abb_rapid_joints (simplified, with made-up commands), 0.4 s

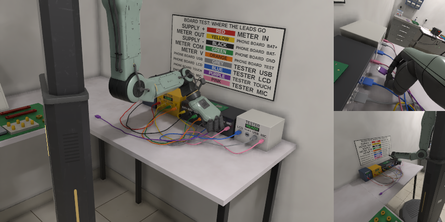R joints -32 -4 93 -39 -86 114, 485 91 42, 26 9 -96, 28 -96 -1, 0, tips 22 44 129, 26 62 131, 9 53 78, -13 51 70. Torso joints 801. Base. Camera -195 -1003 643, 36 85 -38, 93 -38 3
MoveAbsJ [-32.3,-4.5,92.7,-39.3,-85.8,113.6], v10, fine, tool0;
g_MoveTo 0.0;
Set_thumb [22.1,44.4,129.2];
Set_index [25.5,62.3,131.2];
Set_middle [8.5,53.1,78.2];
Set_ring [-13.4,51.3,69.6];
Set_torso [800.6];
Set_base [0.0,0.0,0.0];

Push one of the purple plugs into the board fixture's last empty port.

MoveAbsJ [-28.8,1.4,89.0,-34.4,-90.0,96.5], v60, fine, tool0;
g_MoveTo 0.2;
Set_thumb [22.7,49.0,126.6];
Set_index [26.1,57.8,128.6];
Set_middle [8.5,53.1,78.4];
Set_ring [-13.4,50.3,69.7];
Set_base [0.1,0.0,0.0];
